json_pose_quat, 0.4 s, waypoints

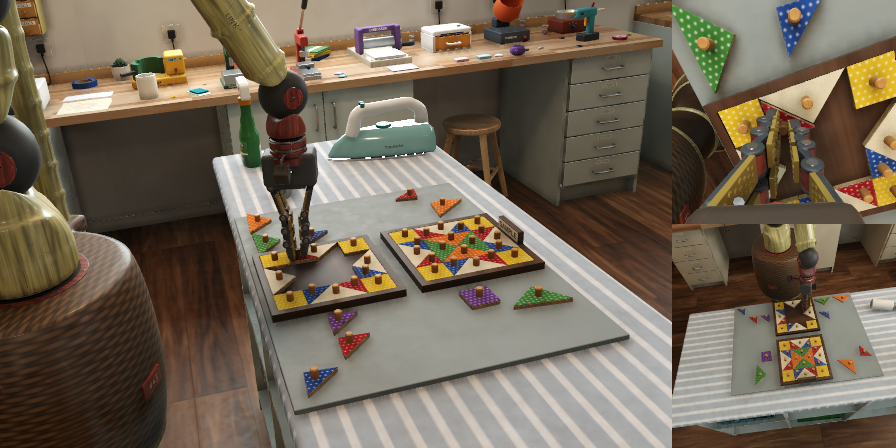R 387 273 52, 0 -1 -100, 99 13 -1, 8. Base. Camera 684 -797 597, -19 89 -42, 98 17 -7
{"arm": {"position": [0.387, 0.273, 0.052], "rotation": [0.002, 0.659, 0.752, -0.005], "gripper": 0.008}, "base": [0.000, 0.000, 0.000]}

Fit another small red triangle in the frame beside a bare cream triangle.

{"arm": {"position": [0.382, 0.277, 0.047], "rotation": [0.002, 0.656, 0.755, -0.005], "gripper": 0.024}}
